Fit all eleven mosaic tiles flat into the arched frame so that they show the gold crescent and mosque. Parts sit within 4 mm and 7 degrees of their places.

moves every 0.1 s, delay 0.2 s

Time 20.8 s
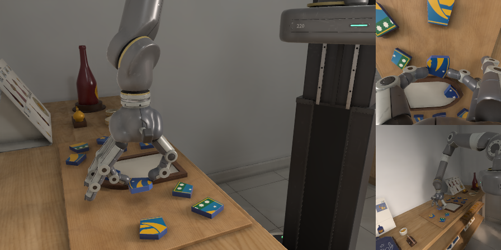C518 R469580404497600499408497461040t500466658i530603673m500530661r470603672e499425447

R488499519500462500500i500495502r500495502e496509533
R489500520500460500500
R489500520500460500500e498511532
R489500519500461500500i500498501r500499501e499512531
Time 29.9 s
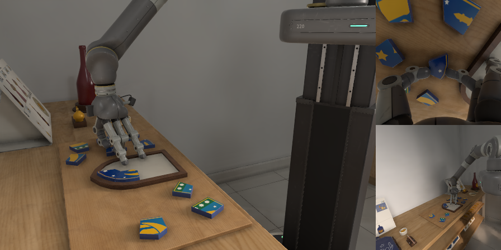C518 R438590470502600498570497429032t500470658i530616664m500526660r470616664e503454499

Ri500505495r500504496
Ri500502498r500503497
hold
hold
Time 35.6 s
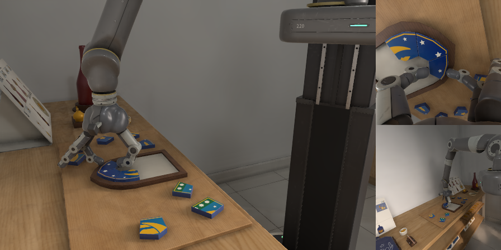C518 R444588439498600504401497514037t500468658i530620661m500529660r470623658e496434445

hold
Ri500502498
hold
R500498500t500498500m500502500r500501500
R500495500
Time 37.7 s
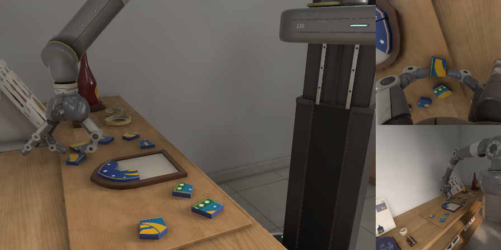C518 R414585455498600500400498502041t500466657i530624657m500531660r470625657e492454458

hold
hold
R500502500
R501505500
R501507500
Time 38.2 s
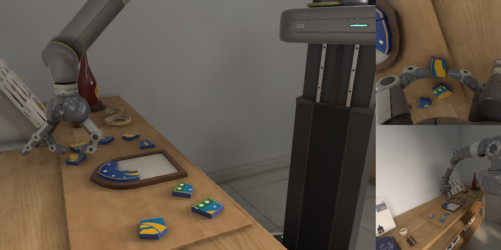C518 R414585455497600500400497502041t500466657i530624657m500531660r470625657e492454458

R500507500
R500507500
R501507499
R501505499
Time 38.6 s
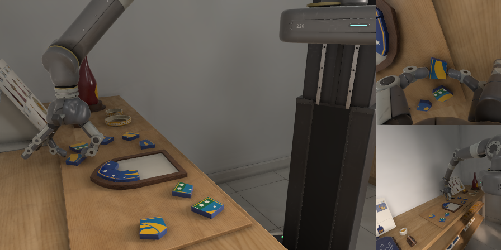C518 R414588455497600500400497502041t500466657i530624657m500531660r470625657e492456458

R500502500
hold
hold
hold
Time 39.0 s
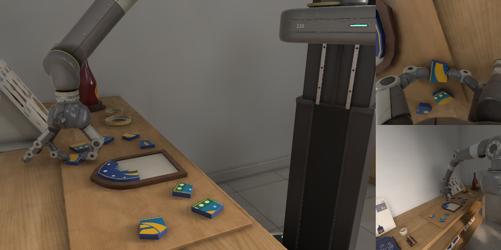C518 R414590454497600500400497502041t500466657i530624657m500531660r470625657e491458458

Rt500506501m500495500
hold
Rt500506500m500495500
Rt500499500m500499500
Rt500501499i500499501m500496498r500498501
Rt500502498i500494505m500494497r500495504
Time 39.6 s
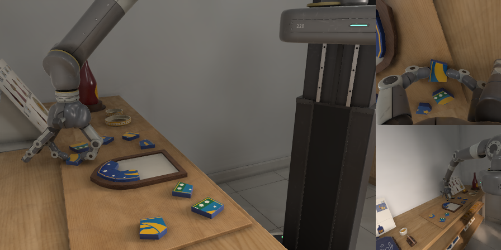C518 R414590454497600500400497502035t500470658i530624657m500528661r470625657e491458458

Ri500493506r500493506
Ri500493506r500493505
Rt500503499i500493505m500495499r500492506
Rt500504498i500494505m500494498r500492506
Ri500494504m500493498r500493505
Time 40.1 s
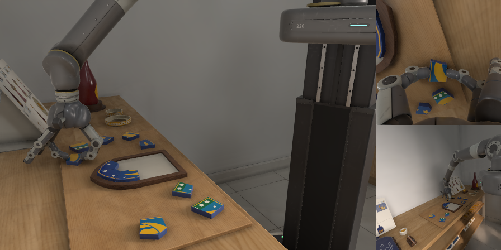C518 R414590454497600500400497502034t500470658i530617663m500527660r470617663e491458458

Ri500506496r500506496
Ri500503497r500506496
Ri500506496
Ri500505496r500505496
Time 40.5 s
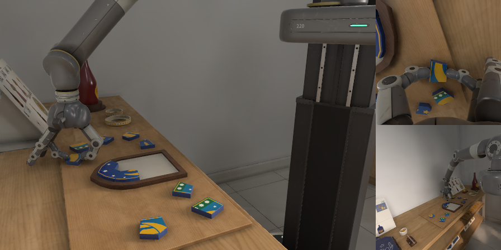C518 R414590454497600500400497502034t500470658i530612667m500527660r470612667e492458458

Ri500505496
hold
hold
hold
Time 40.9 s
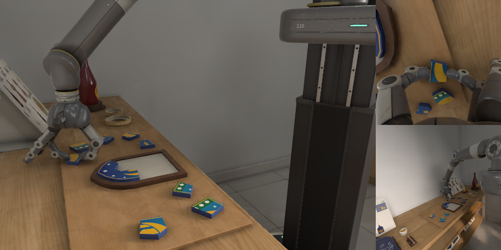C518 R414590454497600500400497502034t500470658i530620661m500527660r470620661e492457458

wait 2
R500497500
R500492500
R500485500
R502480500
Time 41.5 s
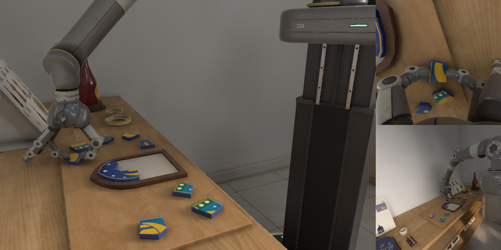C518 R414589454497600500400497502034t500470658i530621660m500527660r470621660e492456458

R506479497500503500500
R513482494500507499500
R524489488500513499500
R536495483500519500500
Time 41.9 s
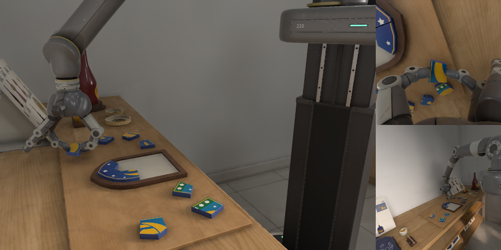C518 R417580453497600500400497507034t500470658i530621660m500527660r470621660e493446457

R546498480500523500500
R551499477500526499500
R553500476500527499500
R553500476500527499500
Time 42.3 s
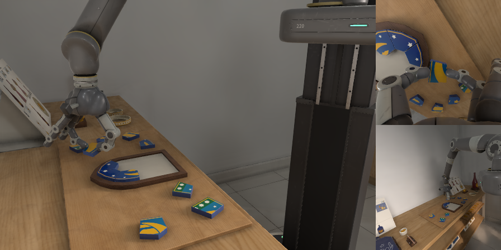C518 R436579444497600501409497541034t500470658i530621660m500527660r470621660e497431448

R552500477500527499500
R550500477500526499500
R544502480500522499500
R535504485500517500500
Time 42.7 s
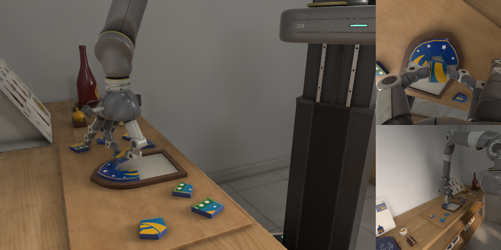C518 R459579433498600501434497575034t500470658i530621660m500527660r470621660e503421435

R522508490500511499500
R511511495500505499500
R504510498500502499500
R501506500
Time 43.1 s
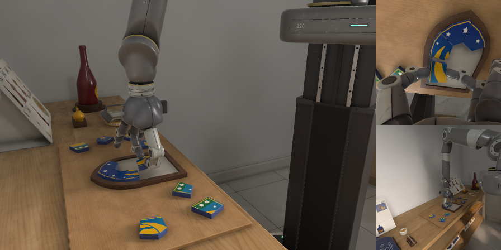C518 R470582429498600502449497586034t500470658i530621660m500527660r470621660e505419429

hold
R500500500
hold
hold
hold
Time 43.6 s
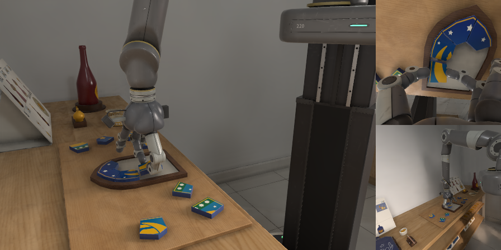C518 R470584428499600502450498586034t500470658i530621660m500527660r470621660e504422428

R501500500499500502500
R501500500498501503500
R501501500498501503500
R500503500
R500505500499500501500
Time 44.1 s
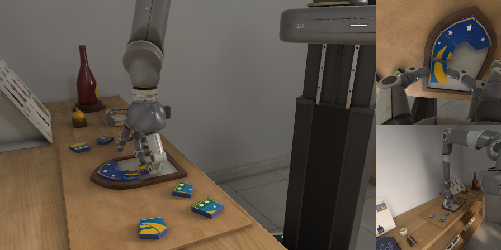C518 R470584428495600500450498587034t500470658i530621660m500527660r470621660e504421431

R500505500
R500505500
R499505498
R499504497
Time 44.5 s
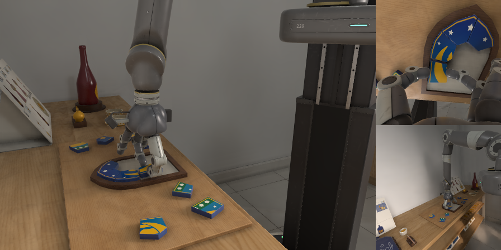C518 R470586428495600499450498587034t500470658i530621660m500527660r470621660e503423432

R499503498
hold
hold
hold
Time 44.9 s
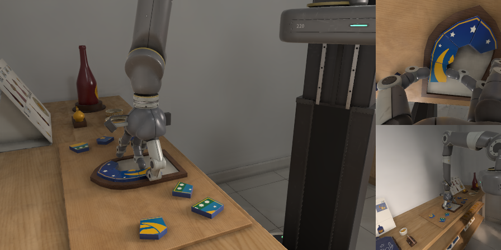C518 R470588428495600499450498587034t500470658i530621660m500527660r470621660e502424431

Rt500502499i500502498m500497499r500501499
Rt500501500i500501500m500499500r500501500
Rt500498500m500502500
Rt500497500i500499501m500503500r500499501
hold
Rt500499500i500501499r500501499
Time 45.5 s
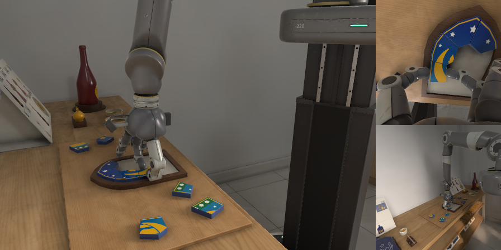C518 R470588428495600499450498587035t500469658i530623659m500527660r470622659e502424431

Ri500504496r500502498
Rr500503497
Ri500505496r500504496
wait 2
R500497499t500499500m500502500r500503497
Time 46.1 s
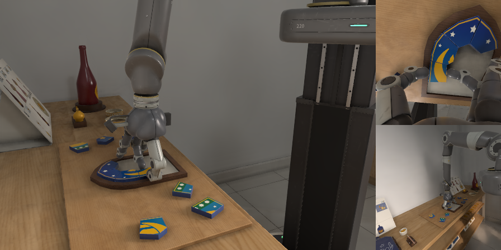C518 R470588428495600499450498587039t500467658i530622659m500530660r470621661e502424431

R500493500
R500487502500501500500
R500483504500504500500r500503497
R498483513500511499500
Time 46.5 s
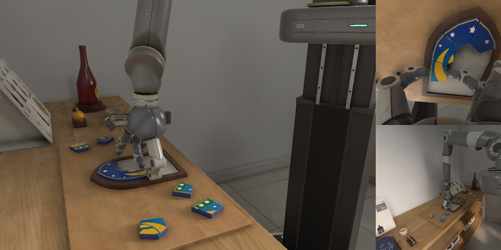C518 R470586428495600499451498587041t500467658i530625657m500531660r470620661e504422431

R496487524500520499500r500503497
R493492537501529499500r500503497e499495514
R492497545501537498500r500506494e496500516
R491499550500541499500e495503517
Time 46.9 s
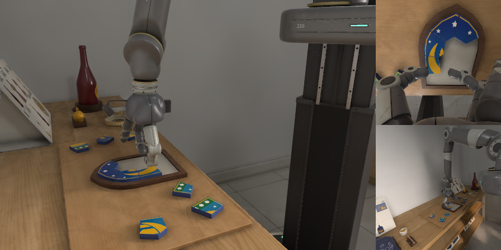C518 R469579436495600500472498596041t500467658i530625657m500532660r470618663e505417435

R492500552500543499500e494506516
R492500553500543499500
R491501552500542499500
R491504549500540499500
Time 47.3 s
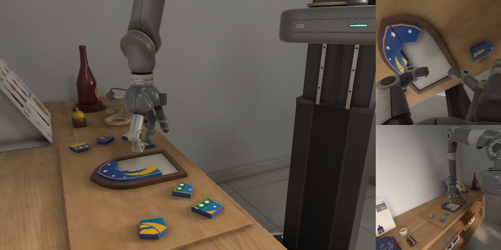C518 R466579455498600503528498596041t500467658i530625657m500532660r470618662e503419441

R492507545500536499500
R495510535500527499500
R497513523500518500500
R498511511500509500500
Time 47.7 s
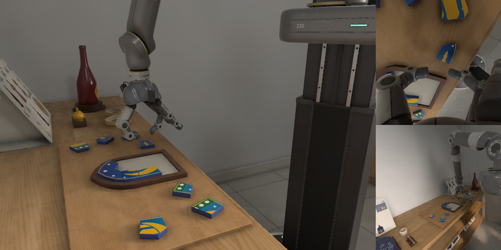C518 R462581479502600502582497557041t500467658i530625657m500532660r470619662e498427448

R499507504500503500500
hold
hold
hold
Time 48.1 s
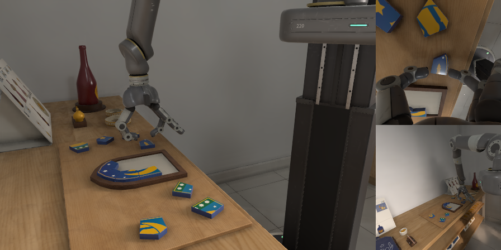C518 R461585484503600501589497545041t500467658i530625657m500532660r470619662e497431450

hold
hold
R501502502
R501505504500501500500
R500507504
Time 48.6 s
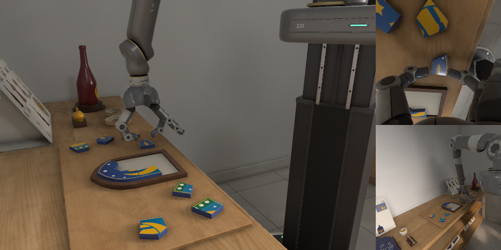C518 R461586484503600501589497546041t500467658i530625657m500532660r470619662e497431450

R500508502500501500500
R501508501
R501506501
R500504501
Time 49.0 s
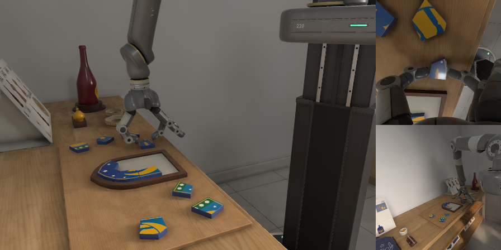C518 R462589486503600501589497545041t500467658i530625657m500532660r470619662e496434452

R500502500
hold
hold
hold
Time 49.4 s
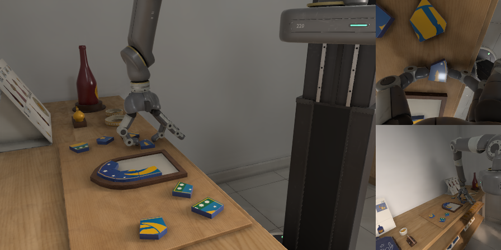C518 R462590486503600501589497545041t500467658i530625657m500532660r470619662e495435452

Rt500506500m500495500
hold
Rm500495500
Rt500499500m500499500
Rt500500499i500498502m500496498r500505496
Rt500502498i500494505m500493497r500501499
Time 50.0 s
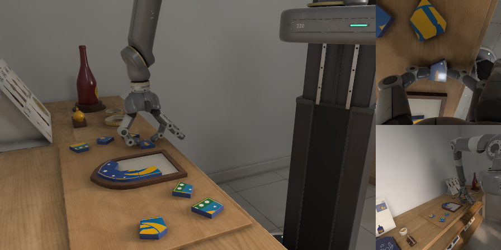C518 R462590486503600501589497545035t500470658i530625657m500529661r470619662e495435452

Rt500503498i500493506r500497502
Rt500504498i500493506m500494498r500494504
Rt500505498i500492506m500493498r500495503
Ri500492506m500492498r500498501
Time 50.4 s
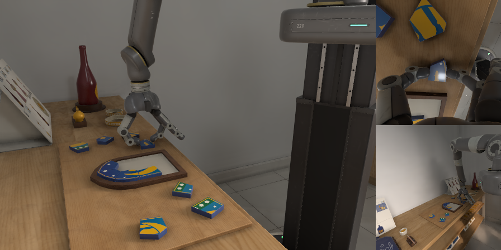C518 R462590486503600501589497545034t500470658i530619662m500527659r470613667e496435452

Rt500506498i500492506r500501500
Ri500492505r500501499
R500501500
Ri500497502r500499501
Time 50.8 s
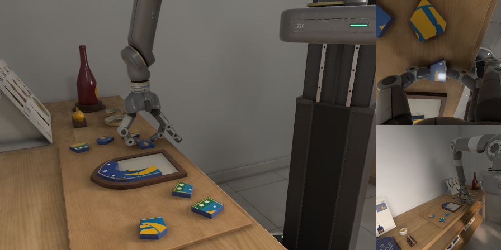C518 R462590486503600501589497545034t500470658i530610669m500527660r470608670e496435452

Ri500495503r500495503
hold
R500499500i500497502r500498501
R500495500i500498501r500498501
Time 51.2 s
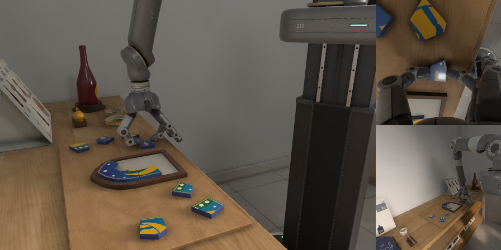C518 R462590486503600501589497545034t500470658i530603673m500527660r470605672e496435452

R500489500
R500482500t500506497i500499500m500491496r500497501
R500480497500498500500
R499481494500494500500i500498501r500497501
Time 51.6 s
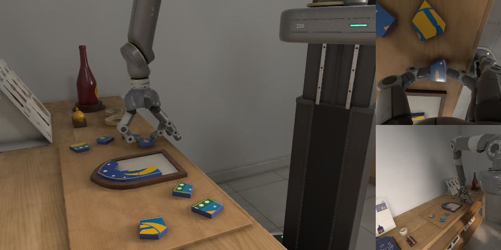C518 R462587486502600501589497545034t500470658i530601674m500527660r470603673e496433452

R497485487500486500500i500497501r500496502
R494492479500476500500r500495502e504491496
R492498472500468500500e503494494
R491499466500463500500i500496501r500496501e502497492
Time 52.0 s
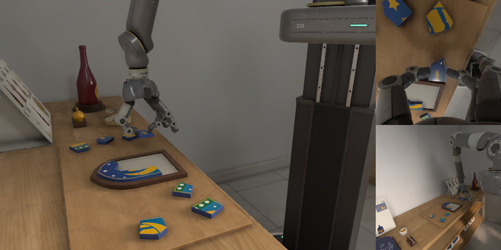C518 R461579481502600501581498559034t500470658i530599675m500527660r470599674e499426449

R490499463500460500500e502497490
R490500463500459500500e502498490
R491500463500460500500e501500492
R491500463500460500500
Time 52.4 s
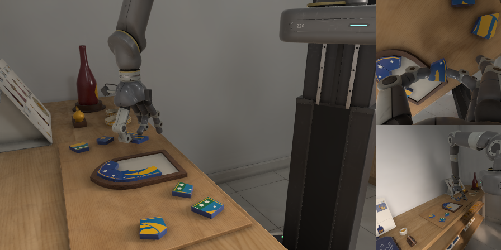C518 R456579466501600502534497594034t500470658i530595676m500527660r470594676e500424446

R492501467500463500500
R493503472500470500500
R495506480499479500500
R498509489499488500500
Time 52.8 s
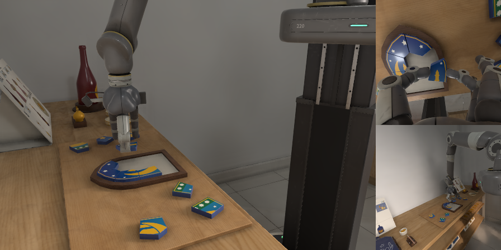C518 R452579451499600503476497597034t500470658i530594676m500527660r470594676e500424441

R499510496500495500500
R500507498
R500504499
hold
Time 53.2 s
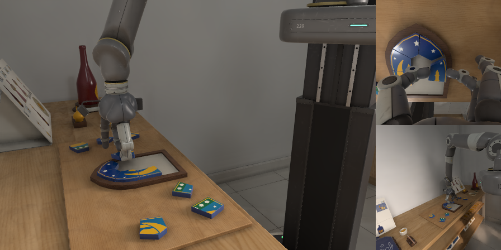C518 R451584446499600503460497591034t500470658i530594676m500527660r470594676e499428440

hold
hold
R500500500500499500500
hold
